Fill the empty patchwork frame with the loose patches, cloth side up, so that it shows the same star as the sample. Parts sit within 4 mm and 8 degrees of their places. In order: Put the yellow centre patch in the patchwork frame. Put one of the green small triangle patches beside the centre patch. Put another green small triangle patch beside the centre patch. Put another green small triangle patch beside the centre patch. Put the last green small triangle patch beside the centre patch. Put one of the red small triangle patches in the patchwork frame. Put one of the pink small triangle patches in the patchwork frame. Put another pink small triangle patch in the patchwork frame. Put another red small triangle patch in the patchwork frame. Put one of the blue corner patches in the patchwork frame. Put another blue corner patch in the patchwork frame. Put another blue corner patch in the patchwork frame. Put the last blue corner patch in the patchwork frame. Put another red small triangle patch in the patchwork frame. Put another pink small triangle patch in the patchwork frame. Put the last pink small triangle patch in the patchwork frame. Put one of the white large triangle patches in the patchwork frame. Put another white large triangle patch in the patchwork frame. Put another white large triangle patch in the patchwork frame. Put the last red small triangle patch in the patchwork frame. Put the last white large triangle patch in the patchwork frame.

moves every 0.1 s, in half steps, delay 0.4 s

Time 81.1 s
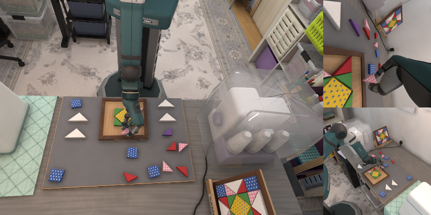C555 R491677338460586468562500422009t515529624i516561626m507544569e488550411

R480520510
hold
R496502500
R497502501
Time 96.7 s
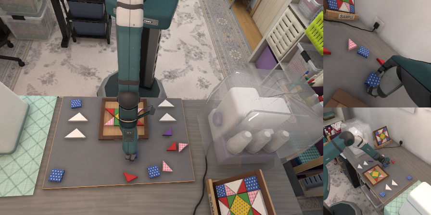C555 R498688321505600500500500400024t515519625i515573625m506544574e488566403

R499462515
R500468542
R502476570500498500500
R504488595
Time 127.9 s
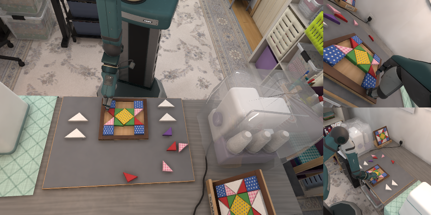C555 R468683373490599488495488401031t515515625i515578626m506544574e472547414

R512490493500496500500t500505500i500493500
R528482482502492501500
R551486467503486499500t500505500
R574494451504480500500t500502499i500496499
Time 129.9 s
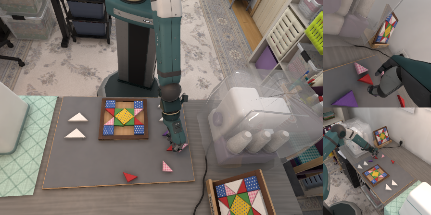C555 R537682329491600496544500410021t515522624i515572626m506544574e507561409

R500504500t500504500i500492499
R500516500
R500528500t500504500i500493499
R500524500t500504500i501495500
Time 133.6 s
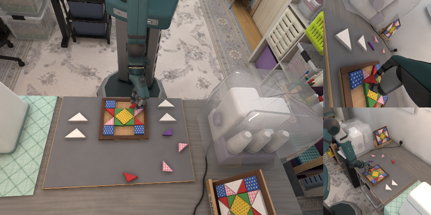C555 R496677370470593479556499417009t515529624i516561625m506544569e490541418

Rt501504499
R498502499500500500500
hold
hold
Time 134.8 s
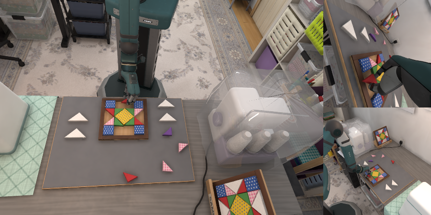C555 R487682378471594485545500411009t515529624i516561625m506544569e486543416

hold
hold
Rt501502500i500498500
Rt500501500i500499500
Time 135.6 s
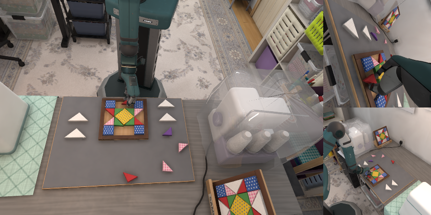C555 R487684378471595486544500410009t515528624i516562626m506544569e486546414

Rm500500502
Ri499502500m500500502
R501500503494500499500m500500502
R500498504485500499500m500500502
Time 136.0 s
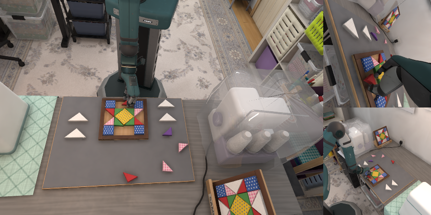C555 R487684378471595486544500410015t515525624i516565626m506544569e486546414

R502498505478500499500m500500502
R501498507478500499500m500500502
R502500501483498499500m500500502
R507502494491498500500
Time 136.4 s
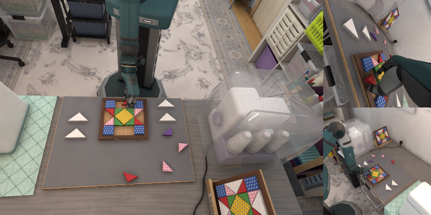C555 R487684378471594483544497410016t515525624i515568626m506544571e486546414

R510502487
R510502487500498500500
R509502491500498500500
R509502491500498500500
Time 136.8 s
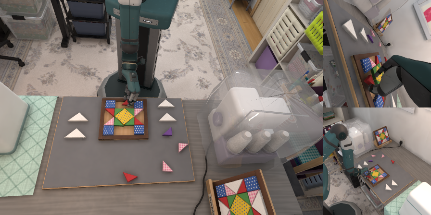C555 R488683378472591470545485412016t515525624i515568626m506543574e487550411

R511504492492498498500
R510508494480498500500
R508508497478498499500
R506506496
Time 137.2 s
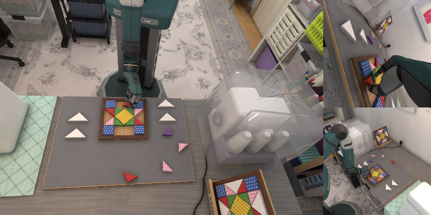C555 R490683376472591469546484413016t515525624i515568626m506543574e488550411

hold
hold
R499496502
R496484503
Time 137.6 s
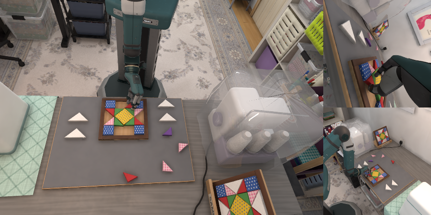C555 R492684374474587459547474416016t515525624i515568626m506543574e489556408

R496480505
hold
hold
hold
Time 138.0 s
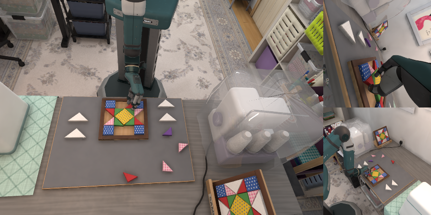C555 R492683374474587458547474416016t515525624i515568626m506543574e490556407

R506490487503502495500t500497500i500503500
R515482472508506488500
R529484447515512478500
R540492424521518470500
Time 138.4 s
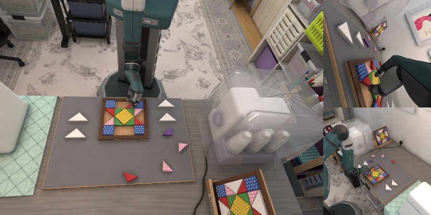C555 R491681374474587458547474416016t515525624i515568626m506543574e489553409

R551496407523524465500
R558498397523528460500
R559498393521532459500
R559500393519532460500
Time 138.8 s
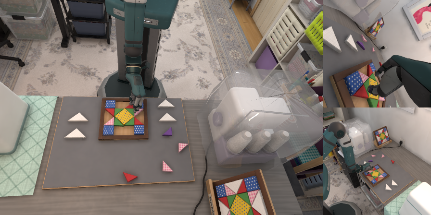C555 R495678368480591464541475412020t515523624i515571626m506544574e490548412

R561500394516534461500
R560502396512536459500
R559504398509538458500
R556506400505540456500
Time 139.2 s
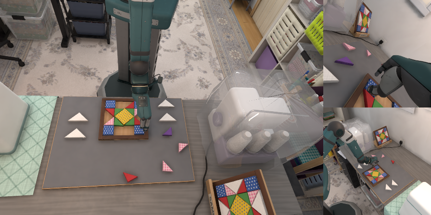C555 R507678347502598483516483403020t515522624i515571626m506544574e493548413

R550514409500538458500
R542526425496532463500
R528536451495522473500
R513538473494512484500
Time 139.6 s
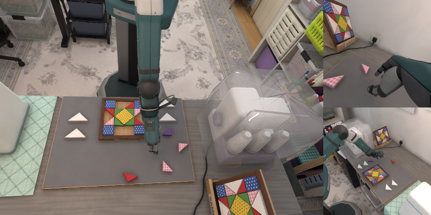C555 R523678322531594489482494402020t515522624i515571626m506544574e497558408

R502526490
hold
hold
hold
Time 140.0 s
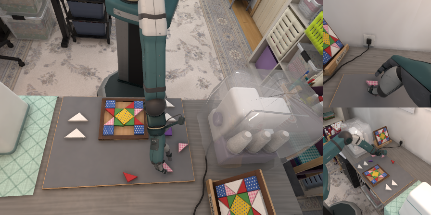C555 R532682308550585480461501408020t515522624i515571626m506544574e501572403

hold
R500516500501502498500t500506500i500493500
R500528500
R500526500t500505500i500493499
R499514502498500499500t500505500i501493500
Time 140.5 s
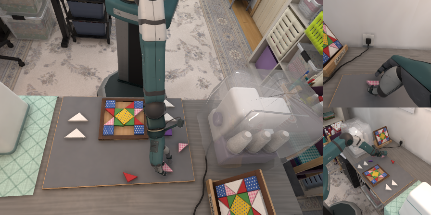C555 R532684307551583478461500408020t515522624i515571626m506544574e501576402

Rt500504500i501494500
Rt499500500i500499500
Rt500503499i500496498m500500498
R501504498501498503500m500500497
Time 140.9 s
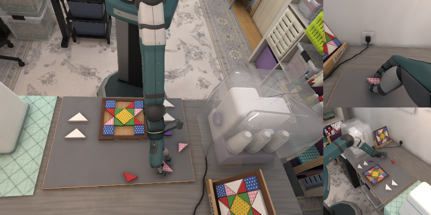C555 R532688307551583478460501408012t515527624i515565626m506544574e501579401

R504502497506486516500t500506499i501494499m500500497
R504500495511472532500m500500497
R504498495513464539500
R506500496509460537500
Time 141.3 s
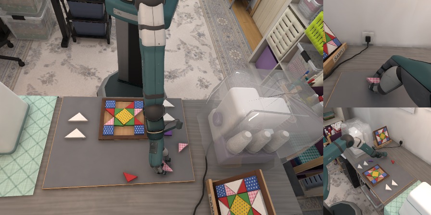C555 R532688307551583477460500408010t516529625i516562626m506544574e501579401

R506500496504458537500
R505500498502460534500
R505502498501474521500
R503500499
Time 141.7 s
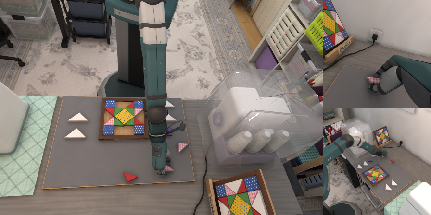C555 R532688307537592491476500403009t516529625i516561626m506544570e502579401

R500484500
R499468502
R495462506
R490464513500502500500
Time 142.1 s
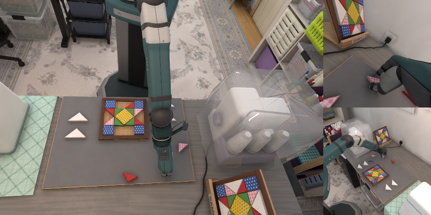C555 R532688307517598500502500400008t516530625i516561626m506544570e503581401

R476468533500504500500
R460474556500506500500
R445486578500506500500
R435496591500508500500
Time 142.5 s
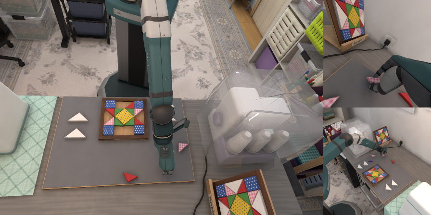C555 R532683307516599500503500400008t516530625i516561626m506544570e502576402

R431502596503510499500
R431504596503510499500
R429504595502510501500
R430504597502512501500
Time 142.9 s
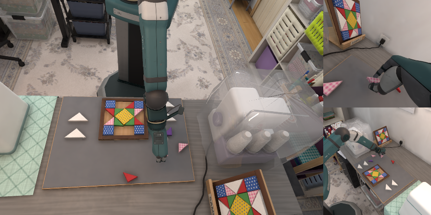C555 R524677318517599499500499400008t516530625i516561626m506544570e499562406

R430504597503512499500
R428504596502514501500
R428504596500514500500
R431504596502516501500
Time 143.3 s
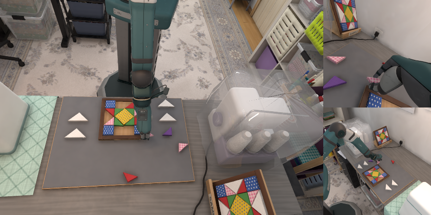C555 R511677336517599498493499400008t516530625i516561626m506544570e493550412

R435508586502514501500
R444514573502514501500
R460522552502510501500
R476526533502506501500
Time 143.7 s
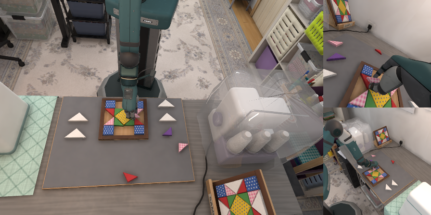C555 R495677360517598496482499402008t515530625i516561626m506544570e486542417

R486520516
R494508504500502500500
hold
hold
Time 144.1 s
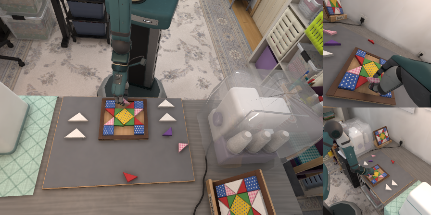C555 R484679375517598495473500404008t515530625i516561626m506544570e480541418

R496502498501504498500
R495504497499506497500
R495508497499504497500
R498512499
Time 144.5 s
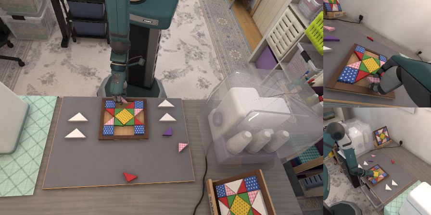C555 R482681377517598495471500404008t515530625i516561626m506544570e478543416

R500516500
R500516500
hold
hold
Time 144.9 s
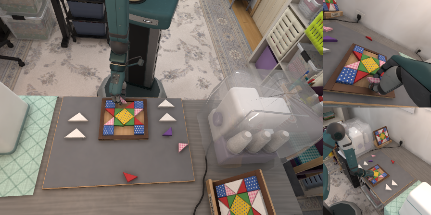C555 R481682377518598494469500405008t515530625i516561626m506544570e478543416

hold
Rt501502499i500497499m500500499
Rt500501500i500499500m500500501
Rt500498500i500502500m500500501
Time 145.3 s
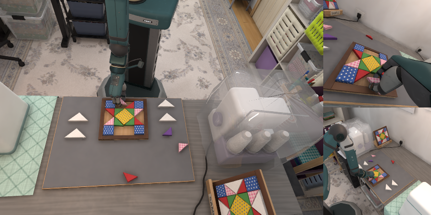C555 R481684377518598494469500405008t515530625i516561626m506544570e478546414

Rt500496500i500505500m500500501
Rt500494500i500508500
Rt500497500i500506500m500500502
Rt499501500i499502500
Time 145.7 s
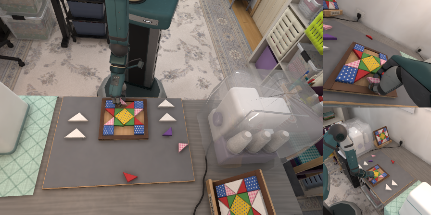C555 R481684377518598494469500405009t516529625i516561626m506544569e478546414

Rt500502500i499499499m500500502
R499502502494500499500m500500502
R498500504485502499500
R497498505479502501500
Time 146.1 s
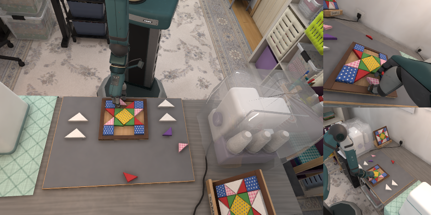C555 R481684377518598494469500405017t515524625i516569626m507544571e478546414

R498498508477500502500
R496500503481500502500
R494502490491502500500
R490504484m500500501
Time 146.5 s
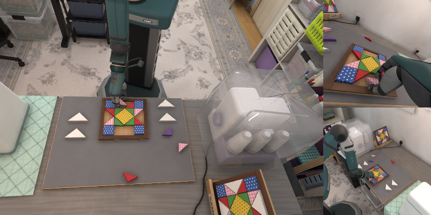C555 R481684377518598487468494406015t515526625i515568625m507544573e477547413

R490504484498502499500
R491504487491502500500
R492506489481502502500
R493508492479502501500
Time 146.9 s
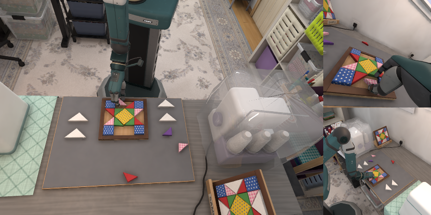C555 R480683376517596477467484407015t515526625i515568625m507544574e477551411

R495506496
hold
hold
R500494500
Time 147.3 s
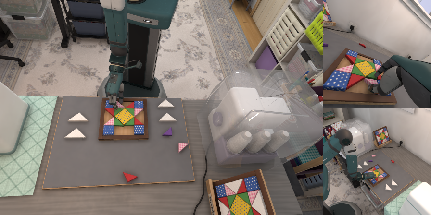C555 R478684373516594469466475409015t515526625i515568625m507544574e475554409

R501482503
R502480505
hold
hold
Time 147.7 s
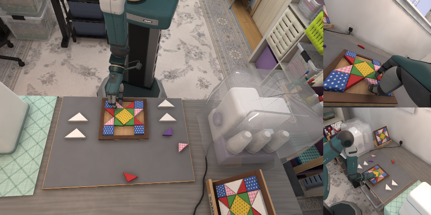C555 R478684373516593466466473410015t515526625i515568625m507544574e475557407

R500502500
hold
R508496497501496503500t500496500i500504500
R519486487503488508500
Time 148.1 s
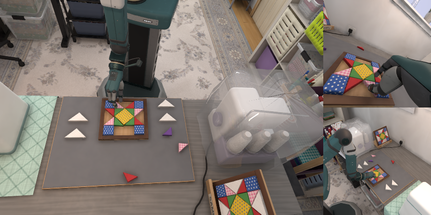C555 R478681373516593466466473410015t515526625i515568625m507544574e475553409

R539482474507476514500
R563488459511464523500
R587496446513452533500
R605500437512442536500
